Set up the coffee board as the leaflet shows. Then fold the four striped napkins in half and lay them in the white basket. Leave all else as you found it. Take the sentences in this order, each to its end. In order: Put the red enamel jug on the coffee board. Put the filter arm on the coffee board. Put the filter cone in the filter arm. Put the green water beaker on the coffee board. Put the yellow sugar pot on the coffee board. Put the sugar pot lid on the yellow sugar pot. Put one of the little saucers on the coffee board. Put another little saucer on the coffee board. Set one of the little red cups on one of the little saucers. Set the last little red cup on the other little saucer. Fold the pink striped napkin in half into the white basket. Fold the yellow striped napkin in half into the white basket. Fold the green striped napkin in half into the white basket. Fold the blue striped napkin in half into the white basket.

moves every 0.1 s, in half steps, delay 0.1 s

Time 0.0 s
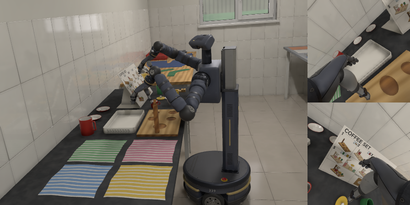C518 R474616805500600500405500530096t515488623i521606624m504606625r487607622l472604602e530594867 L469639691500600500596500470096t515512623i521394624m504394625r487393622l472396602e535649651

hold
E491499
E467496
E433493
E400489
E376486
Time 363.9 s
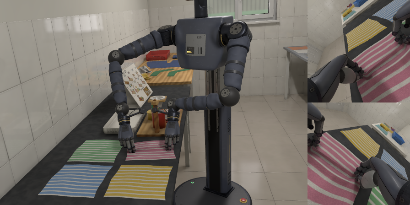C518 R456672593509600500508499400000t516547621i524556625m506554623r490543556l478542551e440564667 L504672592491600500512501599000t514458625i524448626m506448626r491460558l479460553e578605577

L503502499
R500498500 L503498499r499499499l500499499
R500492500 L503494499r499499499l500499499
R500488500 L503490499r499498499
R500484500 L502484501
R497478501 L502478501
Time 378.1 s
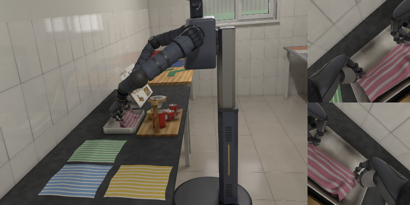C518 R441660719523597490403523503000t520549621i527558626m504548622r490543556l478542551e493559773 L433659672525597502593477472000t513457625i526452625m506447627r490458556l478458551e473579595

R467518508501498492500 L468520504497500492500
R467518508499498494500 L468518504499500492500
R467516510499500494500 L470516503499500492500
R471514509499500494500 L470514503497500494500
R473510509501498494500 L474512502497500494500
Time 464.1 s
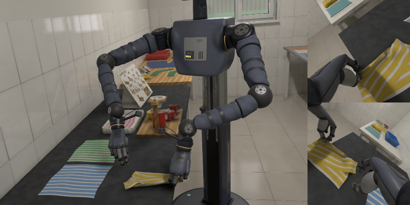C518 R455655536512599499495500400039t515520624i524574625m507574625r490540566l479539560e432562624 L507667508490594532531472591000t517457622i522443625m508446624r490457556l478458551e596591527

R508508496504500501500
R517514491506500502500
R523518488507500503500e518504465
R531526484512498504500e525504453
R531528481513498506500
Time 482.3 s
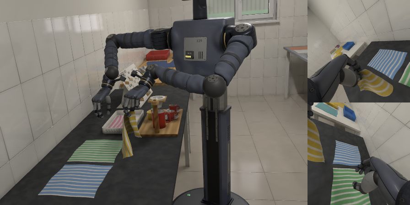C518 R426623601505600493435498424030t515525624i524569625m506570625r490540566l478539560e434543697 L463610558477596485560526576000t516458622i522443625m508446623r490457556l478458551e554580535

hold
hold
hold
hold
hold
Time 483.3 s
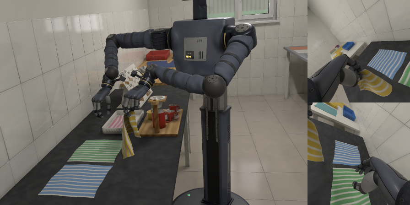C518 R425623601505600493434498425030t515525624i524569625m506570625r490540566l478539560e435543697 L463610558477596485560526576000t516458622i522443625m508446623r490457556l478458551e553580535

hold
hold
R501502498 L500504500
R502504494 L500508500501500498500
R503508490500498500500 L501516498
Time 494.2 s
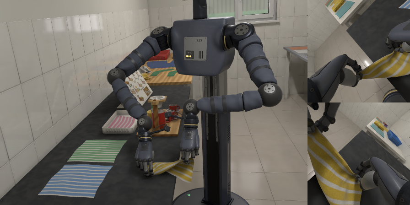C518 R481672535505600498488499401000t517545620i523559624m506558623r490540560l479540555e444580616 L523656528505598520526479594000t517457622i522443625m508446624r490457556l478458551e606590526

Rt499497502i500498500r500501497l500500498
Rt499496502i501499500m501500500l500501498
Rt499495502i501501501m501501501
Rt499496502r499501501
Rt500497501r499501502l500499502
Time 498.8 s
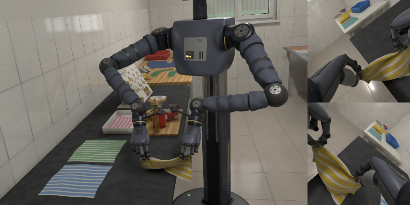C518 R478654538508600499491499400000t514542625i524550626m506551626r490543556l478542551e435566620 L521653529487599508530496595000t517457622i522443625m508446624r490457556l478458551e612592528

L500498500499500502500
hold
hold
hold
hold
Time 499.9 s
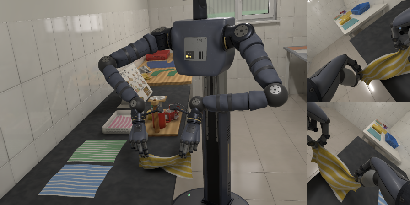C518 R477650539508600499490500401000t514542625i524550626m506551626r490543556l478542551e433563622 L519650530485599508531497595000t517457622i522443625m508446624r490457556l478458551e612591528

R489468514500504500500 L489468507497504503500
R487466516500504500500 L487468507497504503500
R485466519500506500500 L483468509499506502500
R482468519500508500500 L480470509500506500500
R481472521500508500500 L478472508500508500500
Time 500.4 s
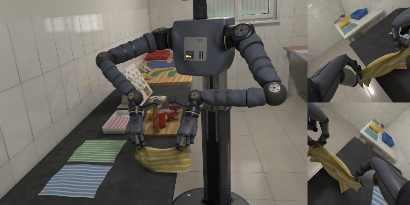C518 R474642543508600498486499401000t514542625i524550626m506551626r490543556l478542551e430559627 L516642532484598507535499594000t517457622i522443625m508446624r490457556l478458551e610589526

R480472522500508500500 L477472510499508502500
R478472524500508500500 L474474510499510502500
R477474522500510500500 L473476509500510500500
R476476524500510500500e490482528 L473476509500510500500
R476478524500510500500e489478530 L473476509500510500500
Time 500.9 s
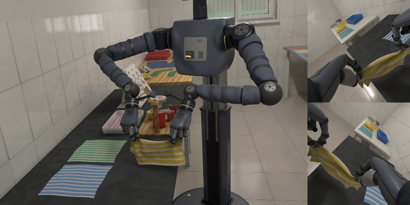C518 R468635548508600497478499402000t514542625i524550626m506551626r490543556l478542551e427555635 L510635534484598508542500591000t517457622i522443625m508446624r490457556l478458551e604588525

R480478522500508500500 L475476508500508500500
R484478520500508500500 L480478509500506500500e476488491
R489478517500506500500 L485480509499506502500
R492482514500504500500 L491482508
R495486509 L495486506
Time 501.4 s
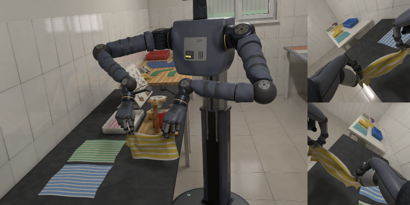C518 R463629554508600496471499404000t515542625i524550626m506551626r490543556l478542551e425551642 L504629536485598508549500587000t517457622i522443625m508446624r490457556l478458551e599585523

R498492506500502500500 L496490505
R500496503 L499496502500502500500
hold
hold
L500500500
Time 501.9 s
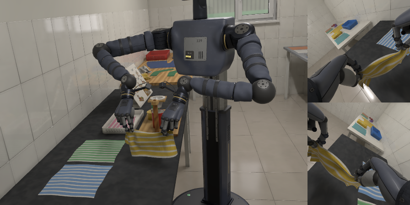C518 R462627556508600496469499405000t515542625i524550626m506551626r490543556l478542551e424550644 L503627537484598508550500587000t517457622i522443625m508446624r490457556l478458551e597585522

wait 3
R500500503 L500502503
R499502507500498500500 L501502508498498499500
R499506514 L500504516
R497510520500496500500 L500506523500496500500
R497512526 L500510528
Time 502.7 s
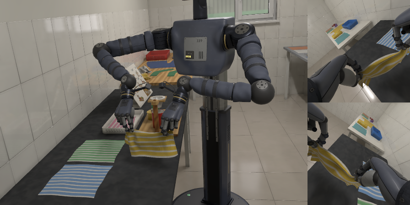C518 R462628557508600496470499405000t515542625i524550626m506551626r490543556l478542551e424550645 L503627539485599508549501587000t517457622i522443625m508446624r490457556l478458551e596586523

R498512532499496502500 L501512534500496500500
R498514534500494500500 L503514538500494500500
R496516537500494500500 L503514541500494500500
R497520536500494500500 L502514542500496500500
R496522530500494500500 L502516540500496500500
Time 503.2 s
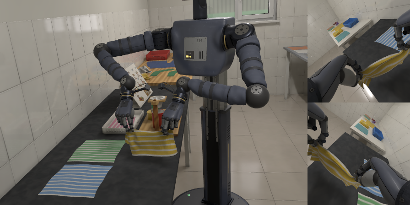C518 R461632566508600497475499403000t515542625i524550626m506551626r490543556l478542551e424552655 L503631549484598507545501589000t517457622i522443625m508446624r490457556l478458551e592592528

R497528516501496498500 L500524528500496500500e489514514
R496534502504498498500 L499532514e494510511
R496538489507500498500 L497536497504498498500e503508505
R493538479508500499500 L497538488507500498500e507504503
R493536477508498499500 L495538478508502496500
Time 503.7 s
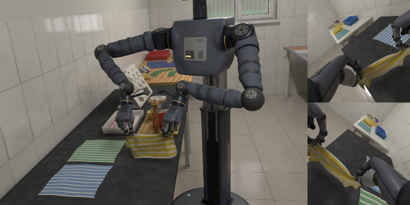C518 R460639569509600499477501403000t515542625i524550626m506551626r490543556l478542551e424554654 L503638554484598508543500590000t517457622i522443625m508446624r490457556l478458551e590595531

R493534474510498498500 L492538475509502495500
R491532473510500498500 L490534474509502495500
R490530471510500498500e507498447 L490532471510502498500
R490530471508500499500 L489532468510502498500
R491528470508500499500 L489530468508502496500
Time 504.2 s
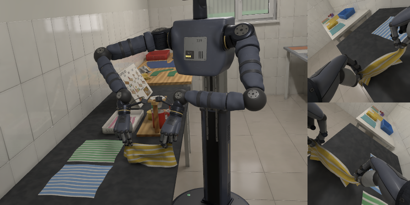C518 R458649562511599508478511403000t515542625i524550626m506551626r490543556l478542551e425555642 L501647548489598516544490589000t517457622i522443625m508446624r490457556l478458551e592595530

R491530473510498498500 L489530468508502496500
R490528471510498498500 L490530471509502495500
R488528470508500499500 L489530468509502495500
R489528468508500499500 L489530468508502496500
R489528468510500498500 L489530468508500496500e488494496
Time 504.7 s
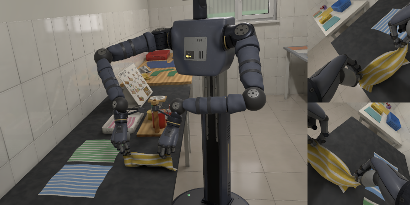C518 R455656554513598517479519404000t515542625i524550626m506551626r490543556l478542551e429556629 L498656540493597525545481587000t517457622i522443625m508446624r490457556l478458551e591594530

R489526468510498498500 L488528467508500496500e485492496
R489526468508498499500e522524466 L489526466508502496500e484494497
R489526468508500499500 L488526467508502496500e484496500
R490526471508500499500 L488524470508502496500
R490520471507500498500 L490522471507502498500
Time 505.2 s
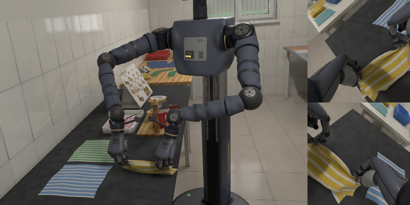C518 R453664546514596525481528406000t515543624i524550626m506551626r490543556l478542551e435560618 L495663532497595533545472585000t517457622i522443625m508446624r490457556l478458551e587593529

R492518475507500498500 L493518474507500498500
R493514479506500499500 L493514479504500498500
R497510488 L494510485503500500500
R498504493 L496506492
R498502496 L500502497
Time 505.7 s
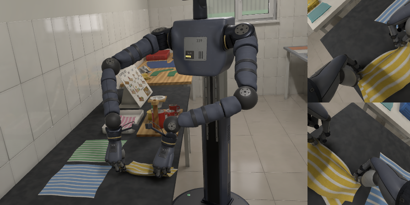C518 R451668540516594531481533408000t515543624i524550626m506551626r490543556l478542551e440566611 L493668525499593538545467583000t517457622i522443625m508446624r490457556l478458551e583592530

L500500500
hold
L500500500501500498500
hold
hold
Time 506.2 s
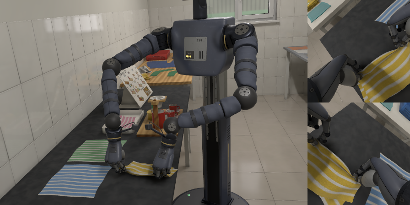C518 R451668540515594531481533408000t515543624i524550626m506551626r490543556l478542551e441566611 L493668525500592538545466582000t517457622i522443625m508446624r490457556l478458551e582592530

hold
Rt504532484
Rt503522490i497490496m500490493r500499502l500499501
Rt501501497i500506500m500504497r500498506l501499503
Rt500486500i500513500m500514499r500498505l501497506
Rt500483501i500515500m499514500r500499507l501498507
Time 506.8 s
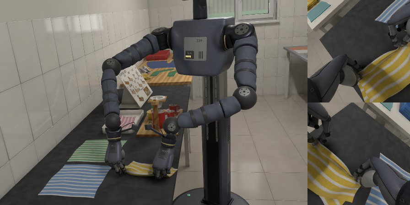C518 R450668540515594530481533408000t516542623i524554626m507555625r490541560l478541553e441566611 L493668525500592538545466582000t517457622i522443625m508446624r490457556l478458551e582592530

Rt500485501i500512499r500499505
Rt500494500i500505499m500503500r500499503
Rt500499500r500500501
Ri500499500
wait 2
R500496500
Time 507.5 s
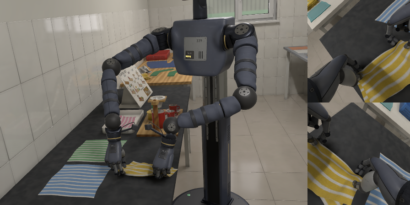C518 R450668540515594530481533408025t515527625i524566625m506567625r490540566l479539559e441566611 L493668525500592538545466582000t517457622i522443625m508446624r490457556l478458551e582592530

R498492499t500499500i500502500m500501500
R495486496
R494482495497500500500t500497500i500503500m500503500
R493476499493500502500
R495474506490500502500t500497500i500503500m500503500
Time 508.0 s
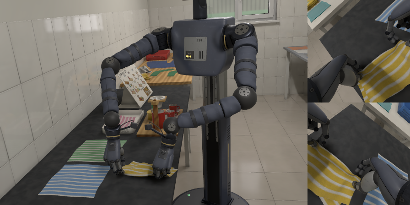C518 R449665539515594529481532407029t515525625i524569625m506569625r490540566l479539559e440565612 L493668525500592538545466582000t517457622i522443625m508446624r490457556l478458551e582592530

R496472517490500502500i500502500
R498474524488500503500t500498500i500502500m500502500
R499478530488500503500t500498500e474472536
R504486534489500504500t500498500i500502500m500502500
R505492535490498502500t500498500
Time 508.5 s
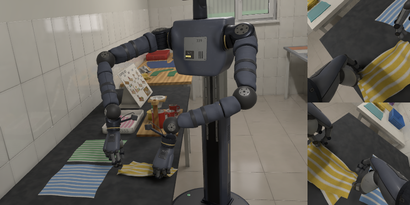C518 R448659544512597519480521404035t515522625i524572625m506572625r490540566l479539559e433558619 L493668525500592538545466582000t517457622i522443625m508446624r490457556l478458551e582592530

R505498535493498502500t500498500i500502500m500502500
R505498529493498502500
R506500525493498502500
R503500518496498502500
R501500511
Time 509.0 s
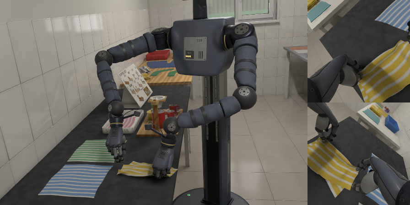C518 R450658552509599512481514403039t515520625i524574625m506574625r490540566l479539559e429558629 L493668525500592538545466582000t517457622i522443625m508446624r490457556l478458551e582592530

hold
R502500501500500500500
hold
hold
R503504503
R510508503
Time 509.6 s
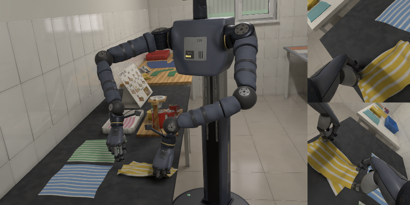C518 R450658553509599512482514403039t515520625i524574625m506574625r490540566l479539559e429559631 L493668525500592538545466582000t517457622i522443625m508446624r490457556l478458551e582592530

R519516505500502500500
R523522506500504500500
R527526508500504500500
R527530508500504500500
R521532506
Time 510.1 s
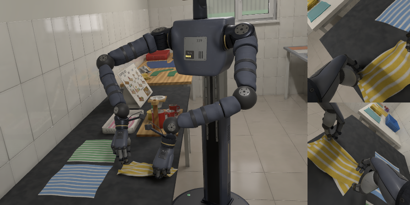C518 R456664555510599512479514403039t515520625i524574625m506574625r490540566l479539559e430565632 L493668525500592538545466582000t517457622i522443625m508446624r490457556l478458551e582592530

R509532505e509522495
R502526501e508514491
R500518500
R500512500
R502510501
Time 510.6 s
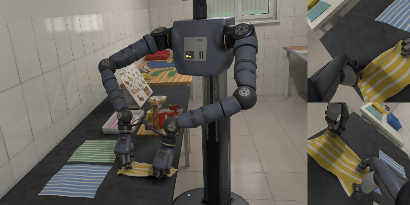C518 R457670555510599512479514403039t515520625i524574625m506574625r490540566l479539559e432569631 L493668525500592538545466582000t517457622i522443625m508446624r490457556l478458551e582592530

R503506505
R505502507
R507500511
R507500513
R509500515
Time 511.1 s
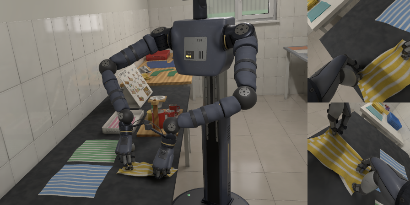C518 R458671557509599512479514403039t515520625i524574625m506574625r490540566l479539559e432570632 L493668525500592538545466582000t517457622i522443625m508446624r490457556l478458551e582592530

R510500513
R508500512
R508500512
R511500512
R511500512
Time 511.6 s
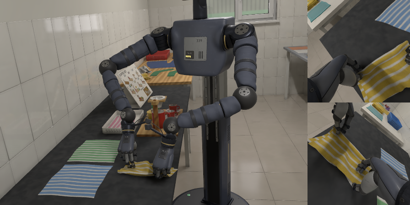C518 R461671560509599512479514403039t515520625i524574625m506574625r490540566l479539559e432571635 L493668525500592538545466582000t517457622i522443625m508446624r490457556l478458551e582592530

R511500512
R508500512
R510500510
R511500512
R511500512
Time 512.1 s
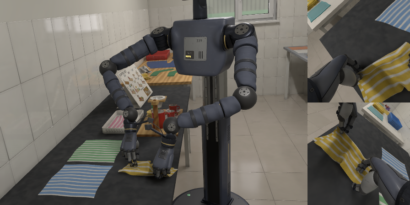C518 R464671563510599512479514403039t515520625i524574625m506574625r490540566l479539559e431572637 L493668525500592538545466582000t517457622i522443625m508446624r490457556l478458551e582592530

R511500512
R511500512
R512500510
R511500509
R509500508e499500502
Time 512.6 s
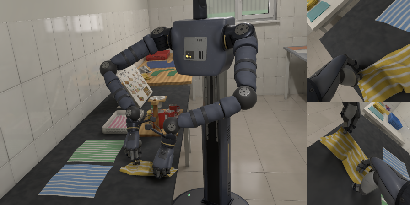C518 R466671566509599512479514403040t515520625i524574625m506574625r490540566l479539559e431573639 L493668525500592538545466582000t517457622i522443625m508446624r490457556l478458551e582592530

Re498498499
R502500501
hold
hold
R500496500
R500492500500502500500
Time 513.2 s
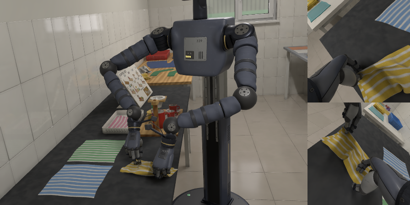C518 R467671567510599512479514403040t515520625i524574625m506574625r490540566l479539559e431573639 L493668525500592538545466582000t517457622i522443625m508446624r490457556l478458551e582593530

R500484500
R501478498500502500500
R497476495499504502500
R492478488497506500500
R488486477496510502500
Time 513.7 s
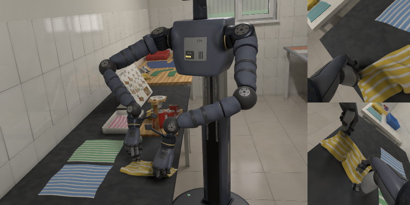C518 R467667566509599511476513404040t515520625i524574625m506574625r490540566l479539559e430572640 L493668525500592538545466582000t517457622i522443625m508446624r490457556l478458551e582593530

R481494469495514503500
R479498465495516503500e507506485
R478498464492514504500e508508483
R478500464492514504500e508510483
R478500467493516505500
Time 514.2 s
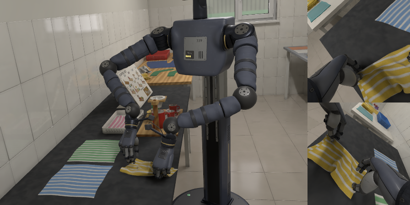C518 R462665557508600505464507407040t515520625i524574625m506574625r490540566l479539559e431572638 L493668525500592538545466582000t517457622i522443625m508446624r490457556l478458551e582592530

R479498465495516503500
R480500464495514503500
R478500464493514505500
R481502469492514504500
R486512479496510502500
